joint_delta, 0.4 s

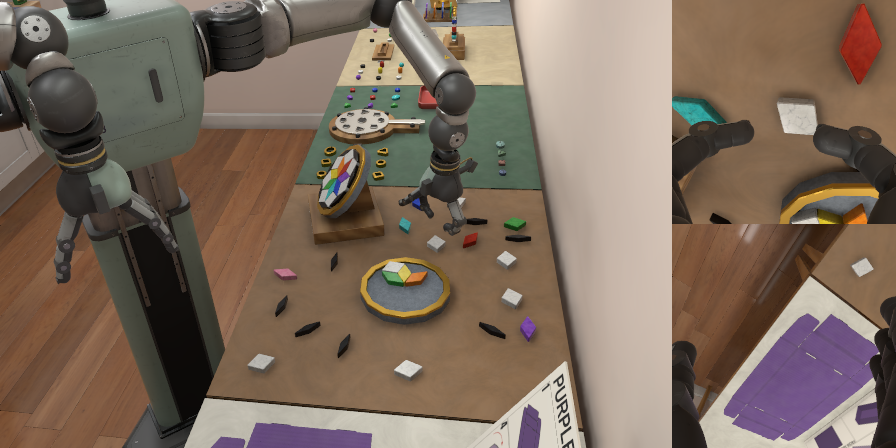R joints 135 29 -110 127 -69 33 97, 397 -103 328, 0 0 -100, 0 100 0, 126, tips 0 -75 145, 23 74 147, 0 74 147, -23 74 147. L joints 87 96 -110 107 -73 -5 -76, 294 551 49, -10 -1 -100, 99 6 -10, 38, tips 0 29 129, 23 -102 129, 0 -27 131, -23 -98 133. Torso joints 814. Base. Camera 1191 -153 851, -73 37 -57, 50 86 -8

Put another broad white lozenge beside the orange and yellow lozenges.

R500500499499500500499500 L536580470389484535465499t500500500i500501500m500500500r500495495 B500500500
